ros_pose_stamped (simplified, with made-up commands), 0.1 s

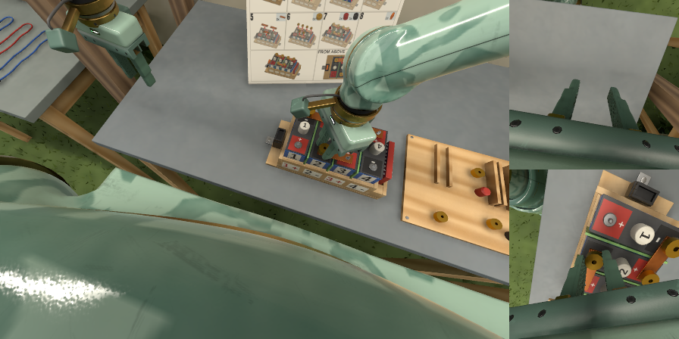R 368 -59 110, -1 0 -100, 84 55 0, 25. L 372 368 174, 0 0 -100, 13 99 0, 42. Base. Head 19 68. Camera 118 19 496, 36 12 -92, 32 -95 0
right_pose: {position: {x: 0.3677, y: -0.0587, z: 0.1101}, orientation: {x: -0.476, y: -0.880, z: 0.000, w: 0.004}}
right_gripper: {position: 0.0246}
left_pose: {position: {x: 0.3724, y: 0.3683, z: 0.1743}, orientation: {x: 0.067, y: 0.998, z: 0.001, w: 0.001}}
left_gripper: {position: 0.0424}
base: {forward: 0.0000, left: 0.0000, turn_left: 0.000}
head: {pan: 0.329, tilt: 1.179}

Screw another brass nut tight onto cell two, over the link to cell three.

right_pose: {position: {x: 0.3680, y: -0.0587, z: 0.1101}, orientation: {x: -0.480, y: -0.877, z: 0.000, w: 0.004}}
right_gripper: {position: 0.0000}
left_pose: {position: {x: 0.3727, y: 0.3682, z: 0.1742}, orientation: {x: 0.067, y: 0.998, z: 0.001, w: 0.000}}
base: {forward: 0.0000, left: -0.0001, turn_left: 0.000}
